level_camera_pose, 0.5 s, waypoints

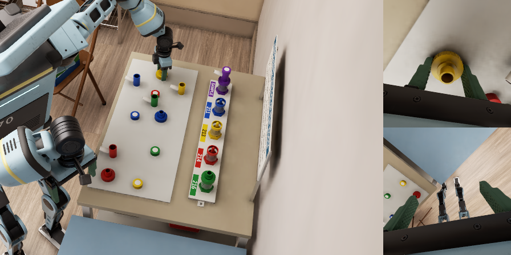R -189 1108 710, 0 100 0, -68 0 -73, 110. L 34 1514 1584, 0 100 0, 33 0 -94, 51. Base. Camera 1534, 9 76 64, 99 -11 0
R453777428500600500432500427110 L509879646500600500533500406051 B500500500

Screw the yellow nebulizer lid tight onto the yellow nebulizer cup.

L513868640500600499546499411045
